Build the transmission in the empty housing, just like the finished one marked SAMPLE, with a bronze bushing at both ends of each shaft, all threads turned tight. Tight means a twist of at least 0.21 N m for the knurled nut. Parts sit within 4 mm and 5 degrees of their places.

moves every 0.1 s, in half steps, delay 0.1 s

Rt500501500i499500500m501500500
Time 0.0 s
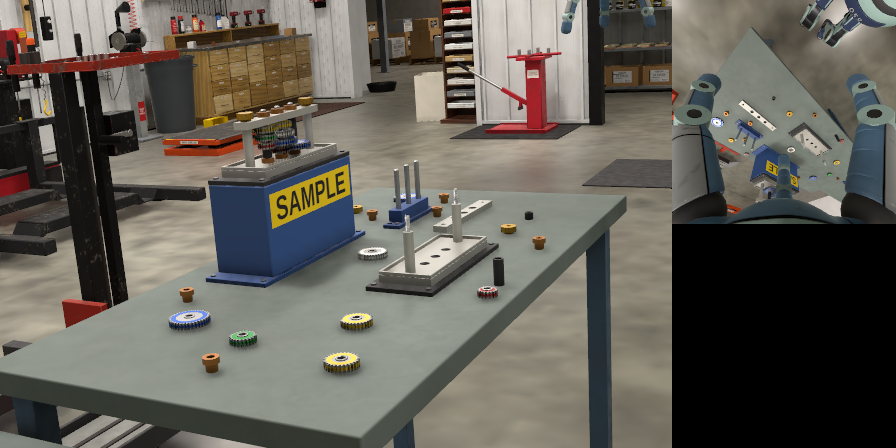C513 R622520688501600500477501403142t500418647i571541647m429541647e687446632

R494502499t500512500i490494500m510494500
R489504495500500502500
R476510488499500504500t500510499i491495499m509495499
R463518482499498506500t500507499i491495499m509495499
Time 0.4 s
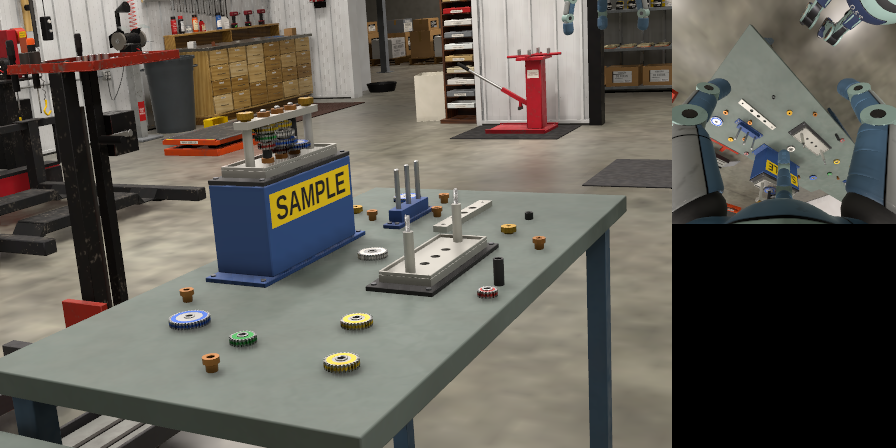C513 R619521687499600500477500403124t500430647i560535647m440535647e686446633

R447526474498498508500t500506500i490495500m510495500
R430534468496498509500t500505500i490494500m510494500
R417540460495498511500t500506500i489494500m511494500
R408542458497498514500t500507500i490494500m510494500
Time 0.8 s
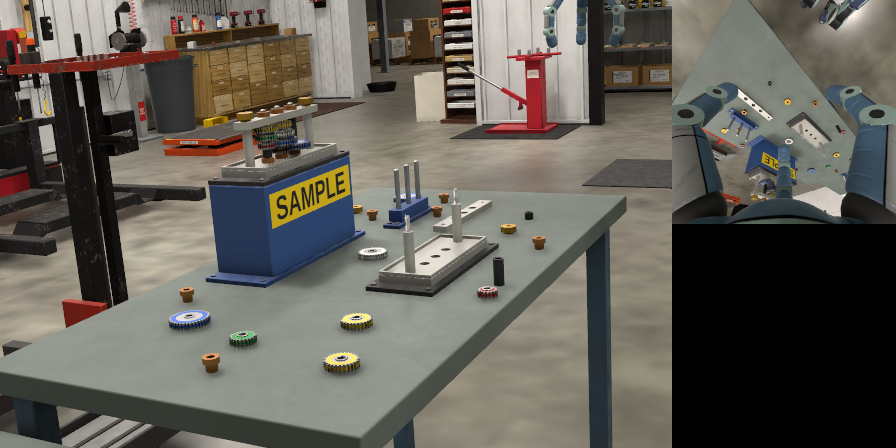C513 R605528680493600498479496402100t500438646i548528647m452528647e680447637

R404544455497498514500t500508500i490494500m510494500
R403546452495498513500t500509500i490494500m510494500
R400546454494498515500t500509500i490494500m510494500
R402546454494498515500t500509500i490494500m510494500
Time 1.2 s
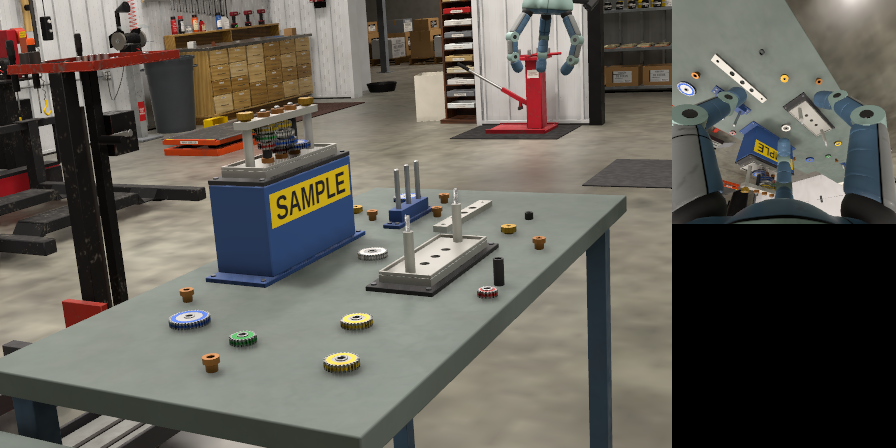C513 R583538670484599495481492402075t500448646i537521647m463521647e669450642

R408544456494498515500t500511500i490494500m510494500
R413540459497498514500t500512500i491495500m509494500
R426534467497498512500t500512500i496497500m504497500
R441528473496498509500t500512500i496498500m504498500
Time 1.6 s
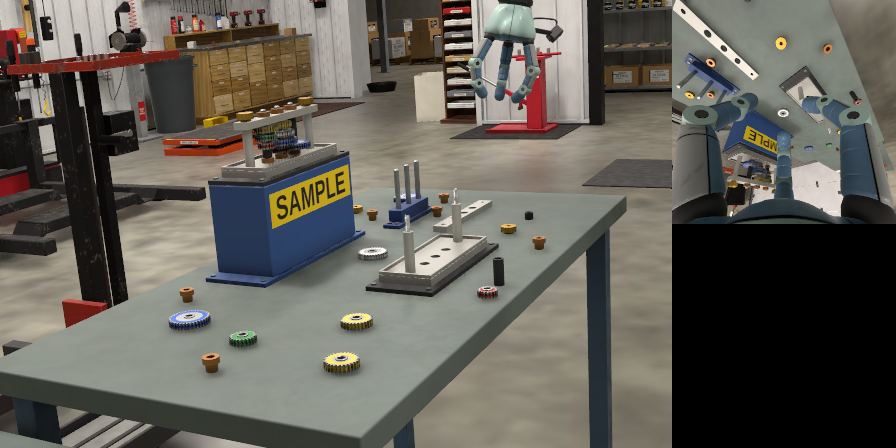C513 R564547661477597492484488402050t500462647i526515647m474515647e656455644

R459520481496498507500t500503499i495497498m505497498
R474512489499500506500t500512496i481489492m519489492
R487506495499500504500t500504499i495497498m505497498
Rt500513497i488493495m512493495
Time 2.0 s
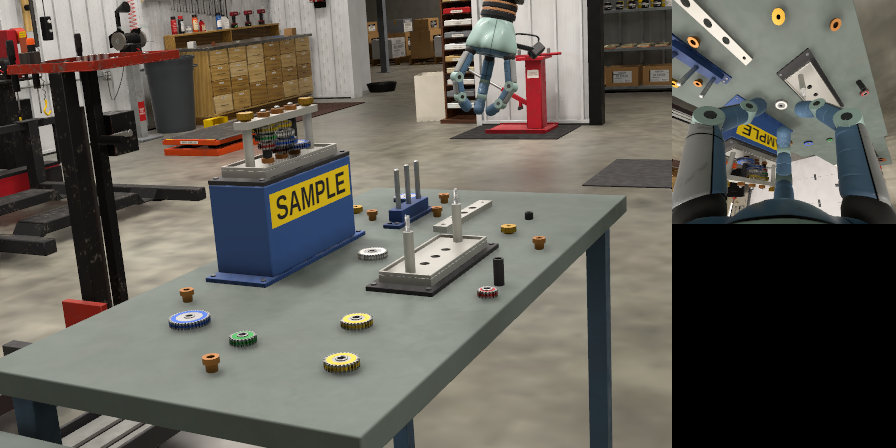C513 R558550658473596490485485402024t500474644i514508642m486508642e652457644

R500500500t500498502i510506504m490506504
Rt500497502
hold
hold
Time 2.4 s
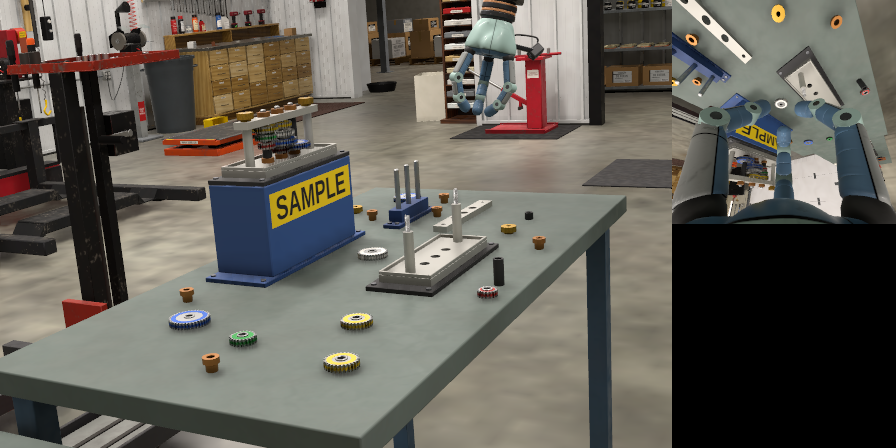C513 R558550658473596490485485402037t500473646i523513646m477513646e652457644

hold
R503506497500502500500
R506514491500506498500
R512526485503512497500
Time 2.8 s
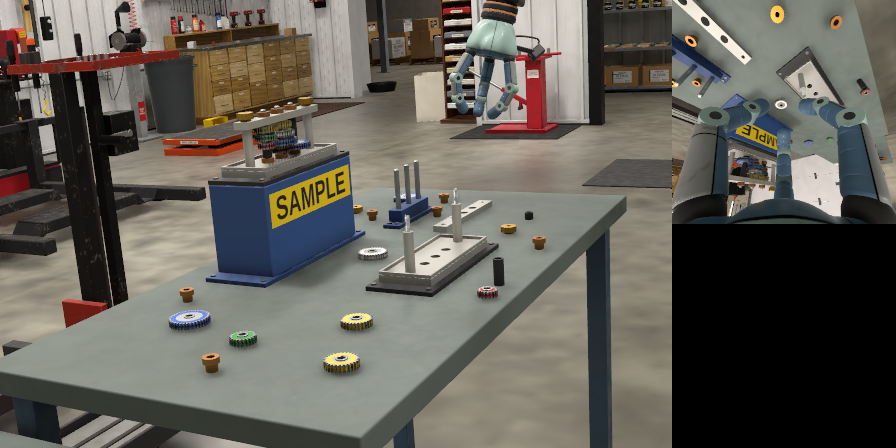C513 R558551658473596490483485403040t500472646i524514646m476514646e652457644

R520536480503518495500
R523544473502524492500
R524548471501530490500
R526552472501536488500
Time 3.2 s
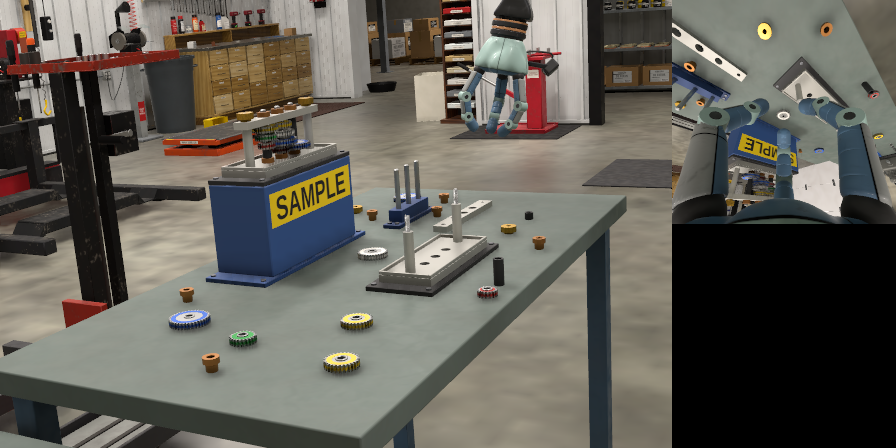C513 R563560652477597496465488407040t500472646i524514646m476514646e651457641

R526552472502540486500
R526552470500540485500
R526554470500540485500
R526554472498540485500
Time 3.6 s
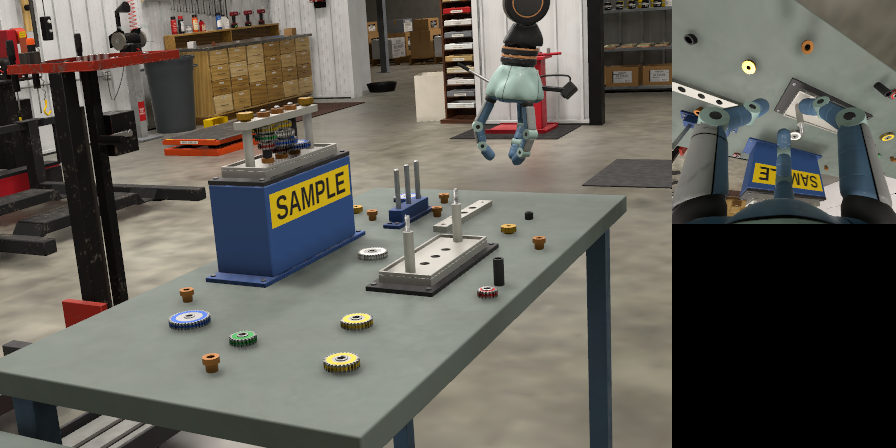C513 R569572646487599502438494421040t500472646i524514646m476514646e647459639

R526556472495540486500
R526558472495538488500
R526560472497534489500
R525558475496526491500
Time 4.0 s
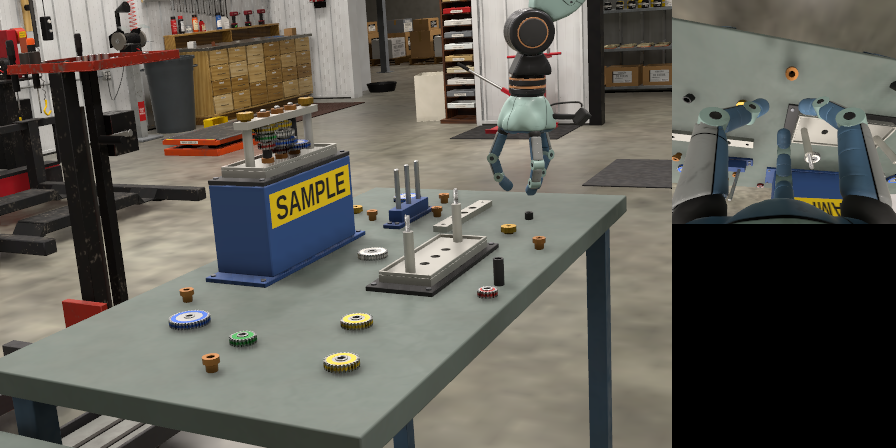C513 R575585640497600502418498442040t500472646i524514646m476514646e640463637

R520550478497518495500
R512536486499510498500
R506522493499504498500
R502510499
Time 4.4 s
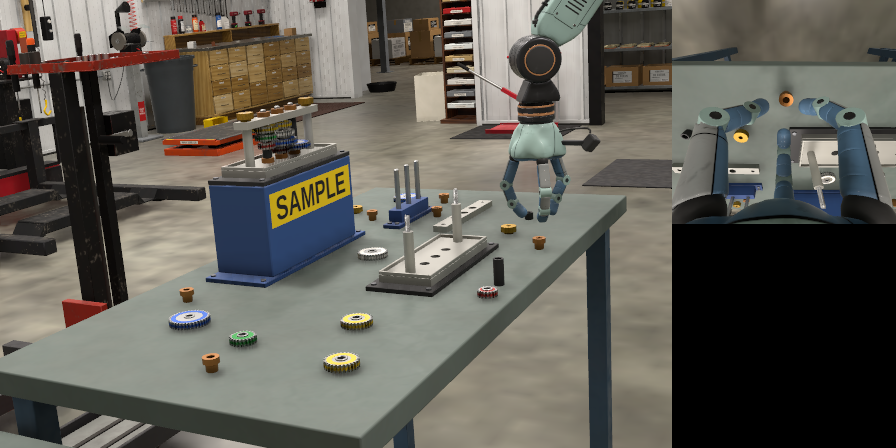C513 R578593637500600500414500450040t500472646i524514646m476514646e636467636

hold
hold
hold
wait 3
R498510500
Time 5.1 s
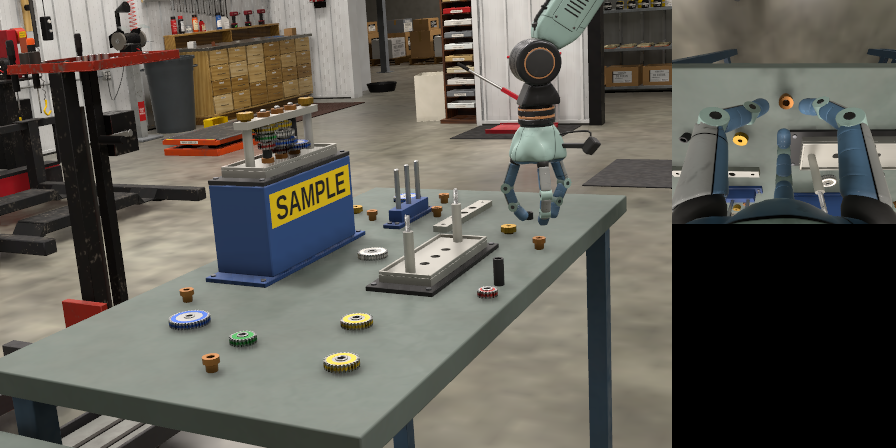C513 R578593637500600500414500450040t500472646i524514646m476514646e636467637

R496520499
R497536497
R497546497
R498544500
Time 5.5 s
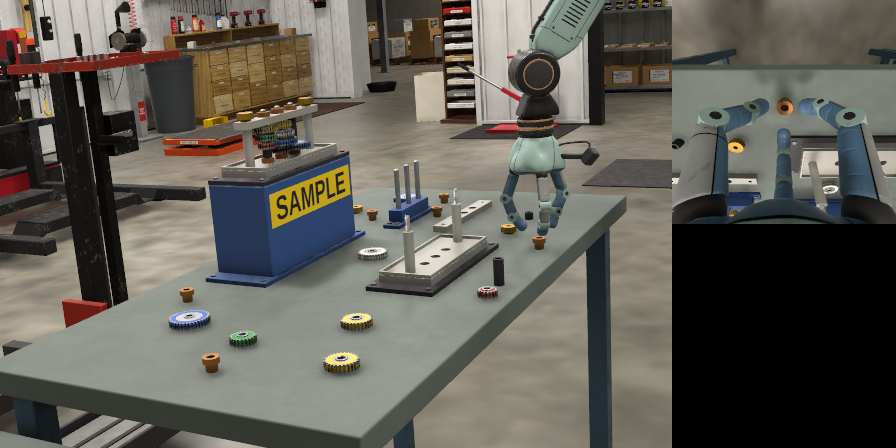C513 R577600636500600500414500450040t500472646i524514646m476514646e632471636

R500532500
R502522500
R500514500
R500508500
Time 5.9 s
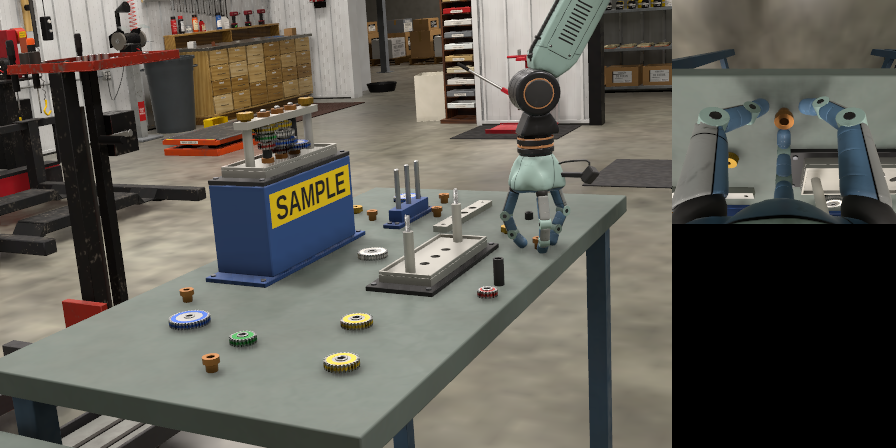C513 R577605636500600500414500450040t500472646i524514646m476514646e629473637

hold
Rt500502500i498499500m502499500
Rt500505499i493496498m507496498
Rt500509497i489494496m511494496
R500502500t500512496i486492494m514492494
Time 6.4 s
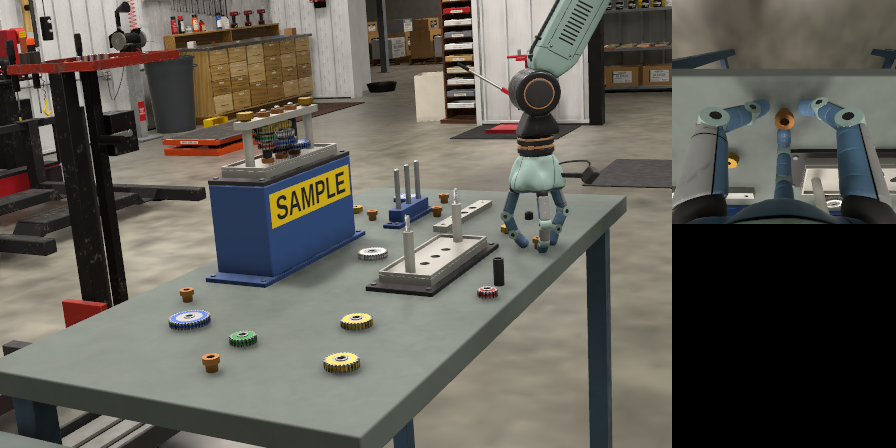C513 R577605637500600500414500450029t500475645i519511644m482511644e629473637

R499494498t500511496i488493495m512493495
R500488500t500508498i491495497
R500488500t500507498m507496497
Rt500506499i494497498m506497498
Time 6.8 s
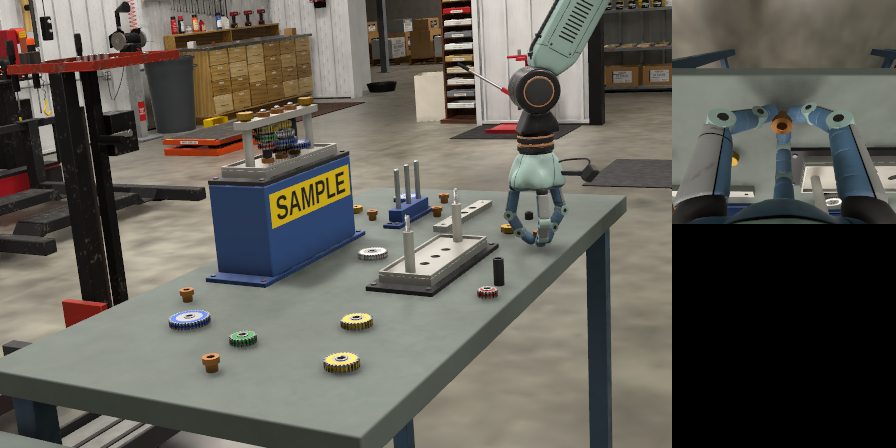C513 R577604636500600500414500450012t500484643i511506642m489506642e630472636

R500496500t500506498i493496497m507496497
Rt500507498i492495497m508496497
R500498500i492495496
hold
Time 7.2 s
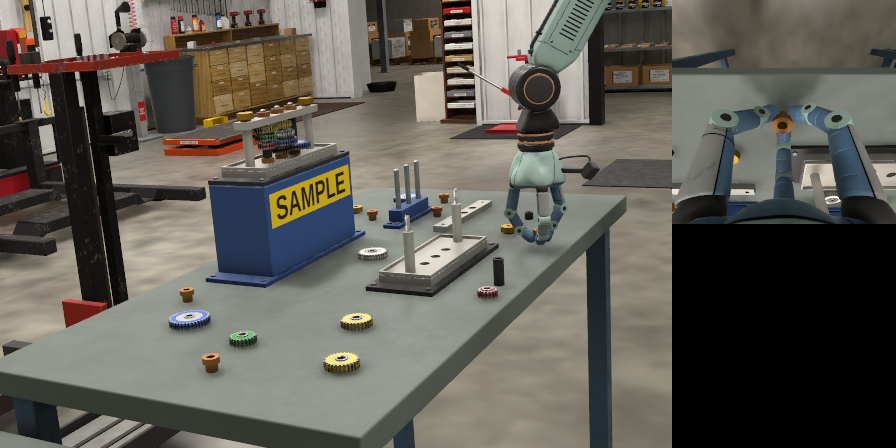C513 R577603636500600500414500450011t500485644i511506643m489506643e630472636

Rm508495496
hold
hold
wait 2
R500492500
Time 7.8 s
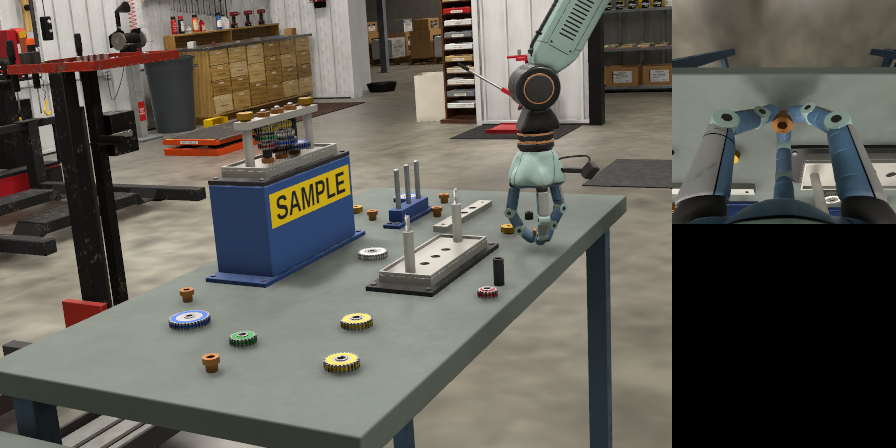C513 R577603636500600500414500450011t500485644i511506643m489506643e630472636

R500482500
R500466500
R500452500
R500434500
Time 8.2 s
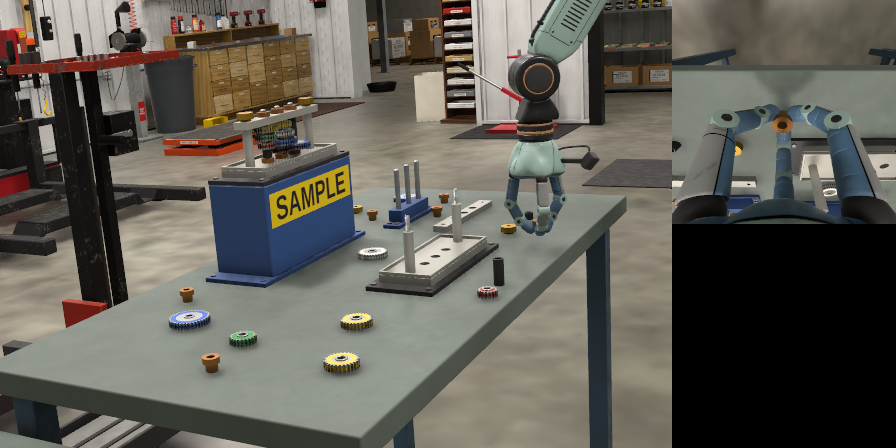C513 R577596636500600500414500450011t500485644i511506643m489506643e634468636

R500426500
R500430500
R500444500
R500460500
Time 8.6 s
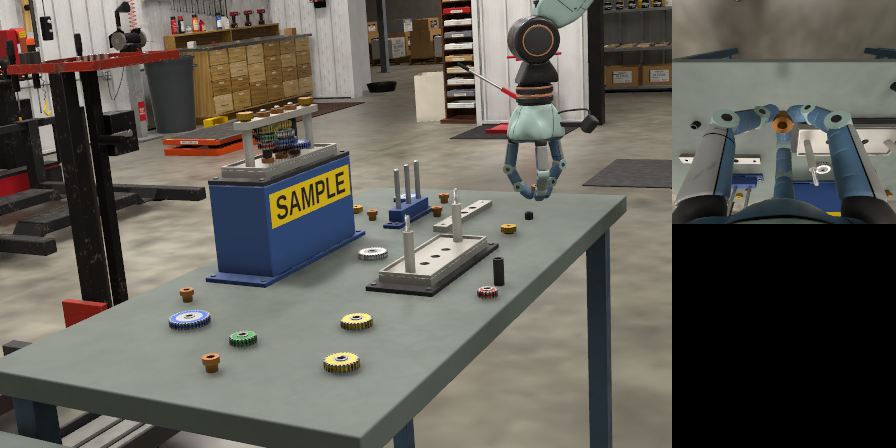C513 R577582636500600500414500450011t500485644i511506643m489506643e642462636

R498476500
R498490500
R500498500
hold
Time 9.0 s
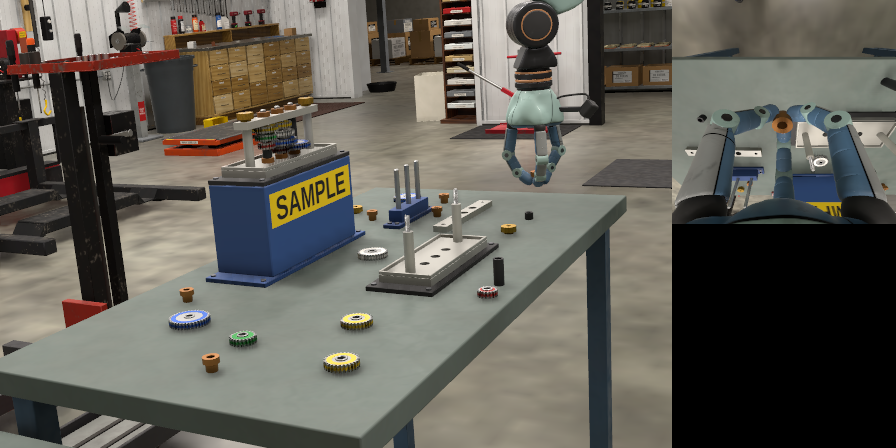C513 R577578636500600500414500450011t500485644i511506643m489506643e644461636

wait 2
B506502501
B516506504
B527511507
B538515510
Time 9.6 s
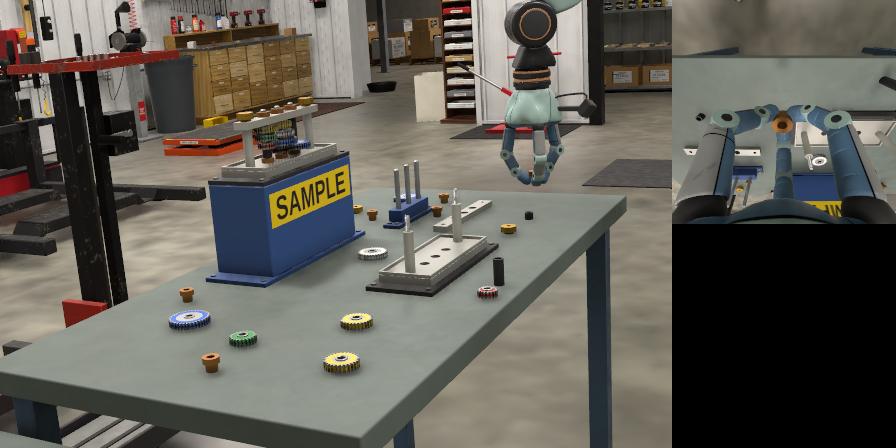C513 R573578635500600500414500449011t500485644i511506643m489506643e638461635

B547518512
B553520513
B557522514
B560523515
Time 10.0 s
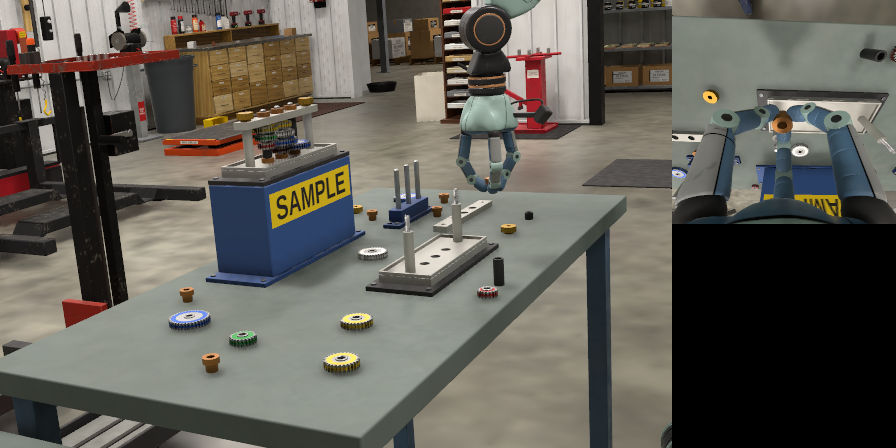C513 R551578627500600500416500446011t500485644i511506643m489506643e614461629

R499500498 B560523515
B558523515
B553521513
B546518512
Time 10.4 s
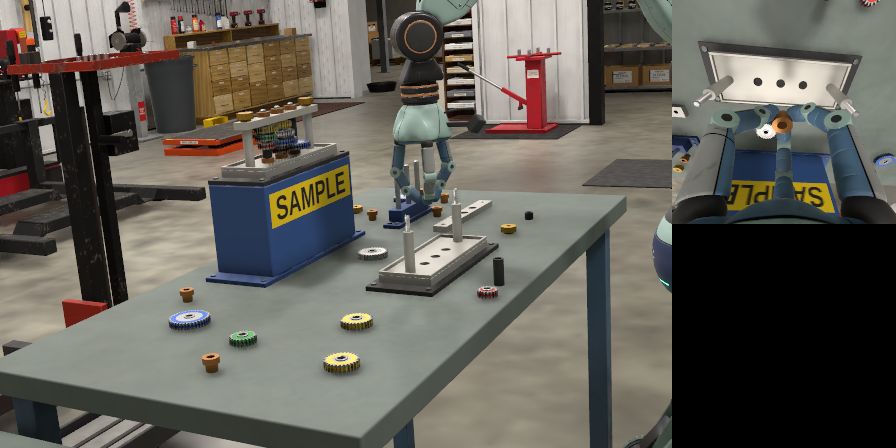C513 R523578617500600500418500442011t500485644i511506643m489506643e587461622

B538515510
B529511508
B518507504
hold
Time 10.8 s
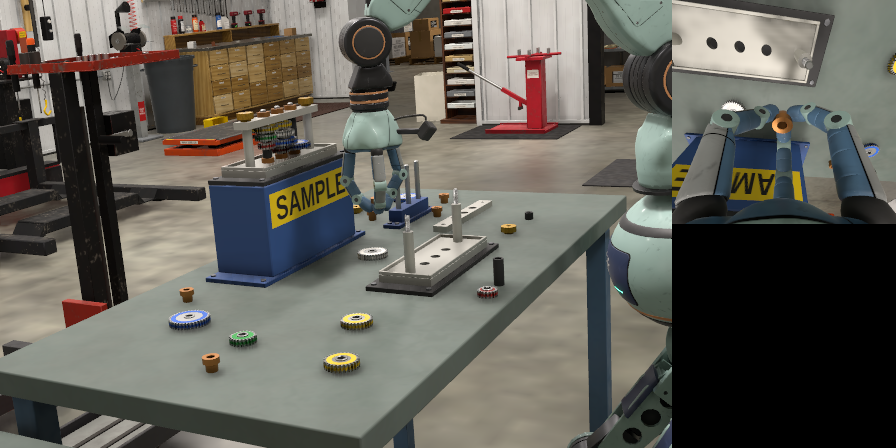C513 R507579609500600500420500440011t500485644i511506643m489506643e573461617

hold
hold
Ri491496495m508496495
hold
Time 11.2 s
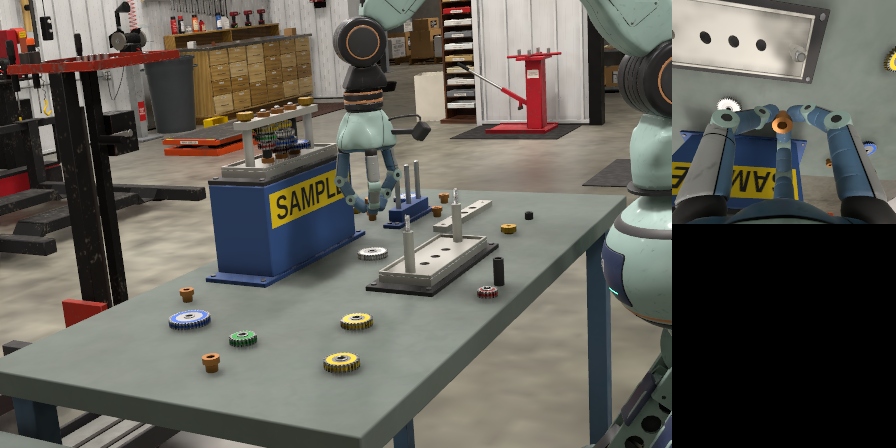C513 R508578610500600500420500440011t500485644i511506643m489506643e574461617

hold
hold
hold
R506500501
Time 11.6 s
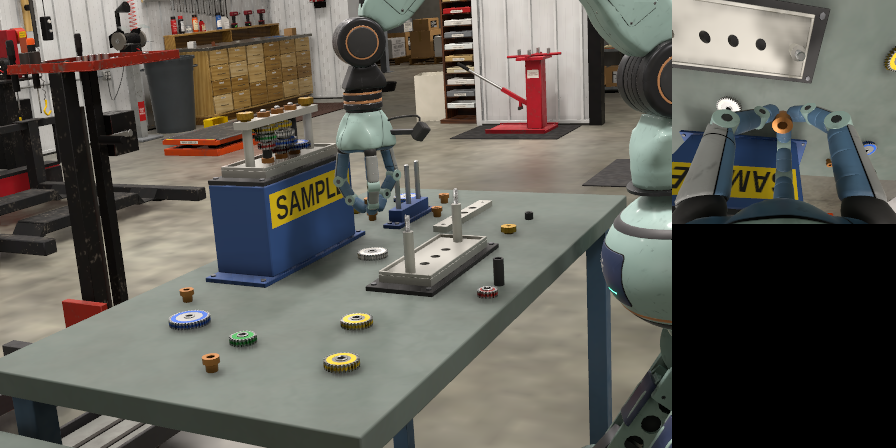C513 R507578609500600500420500440011t500485644i511507643m489506643e573461617

R516500502500502500500
R532496504500506500500
R546496506500508500500
R556502506500510500500
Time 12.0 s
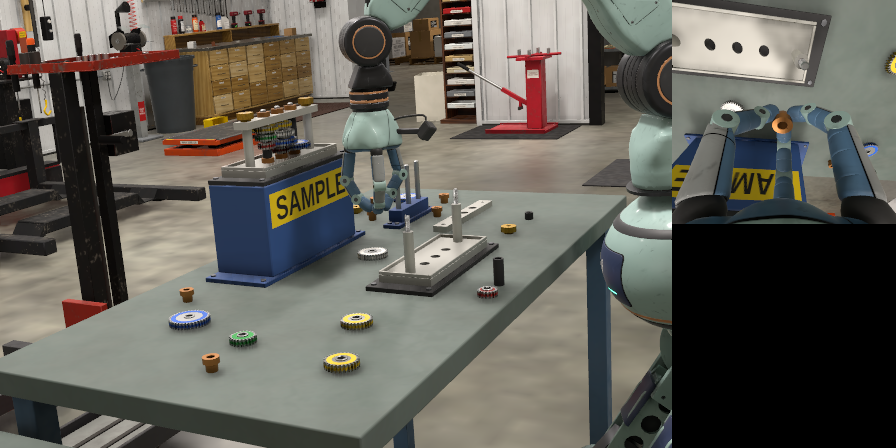C513 R512578610500600500418500442011t500485644i511507643m489506643e578458618

R560512507500512500500
R554532506500510500500
R542548505500508500500t500507496m508497496
R526554503
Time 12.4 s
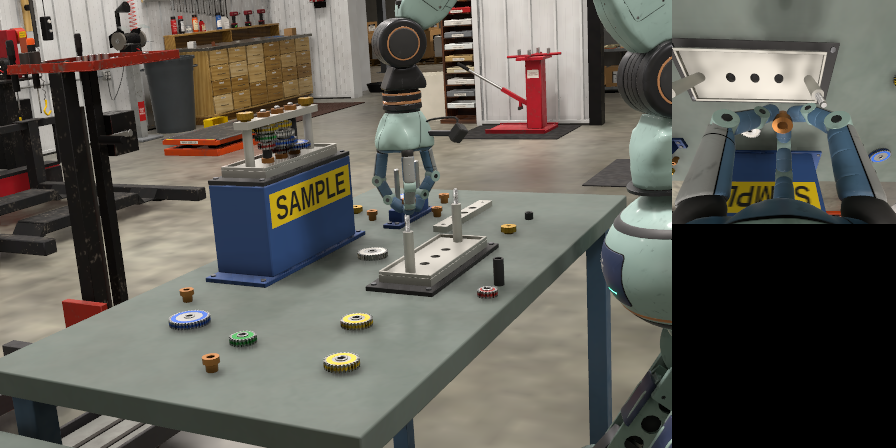C513 R524583611499600500414499449011t500485644i511507643m489506643e581456618

R512550501
R506536501
R502522500
R500510500
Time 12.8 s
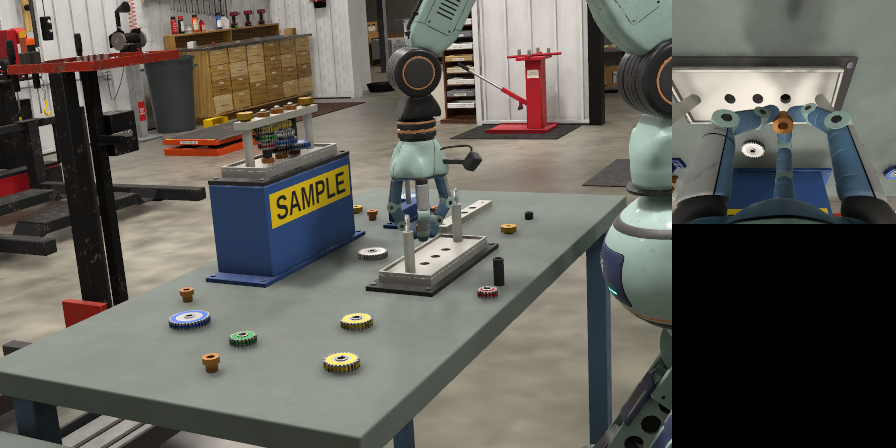C513 R527592611500600500414500450011t500485643i511507643m489507643e576459618

hold
hold
hold
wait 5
R500490500
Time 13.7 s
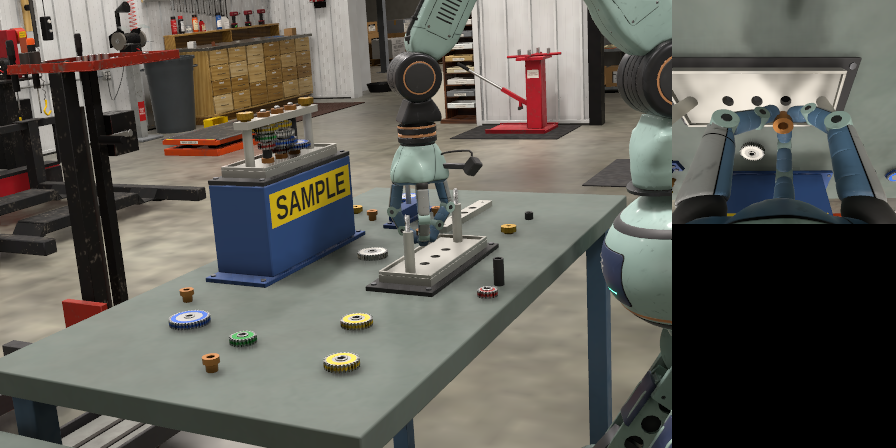C513 R527593611500600500414500450011t500485643i511507643m489507643e576459618

R500478500
R495462503
R486450505
R468452510
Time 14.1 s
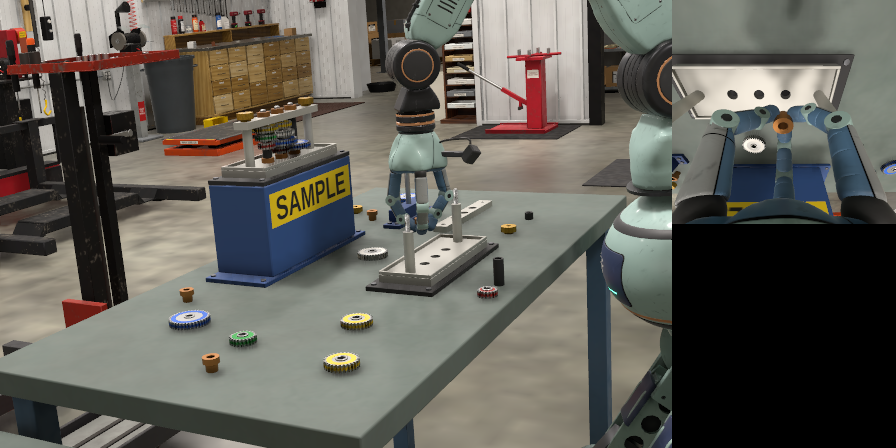C513 R526585612499600500414499450011t500485643i511507643m489507643e581456618

R450468516
R430498523500502498500
R414524530
R407544532
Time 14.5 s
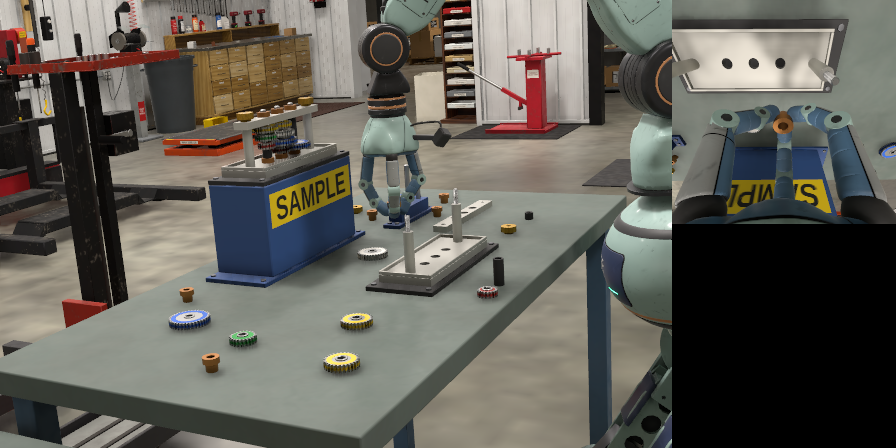C513 R511584617501600500413501450011t500485643i511507643m489507643e573461620

R412554529
R428550525t500506498i491495495m508495496
R444542519
R464528513
